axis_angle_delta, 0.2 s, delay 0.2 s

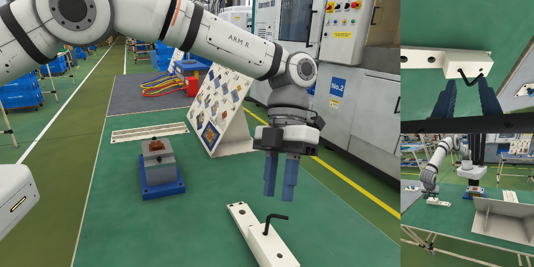R 721 62 118, -16 -48 -86, 59 -75 30, 30. Base. Camera 598 -315 405, -4 91 -40, 100 2 -4

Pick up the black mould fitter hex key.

position: -0.8 -1.4 0.7; rotation: 0.44 -0.41 -0.80 31.6
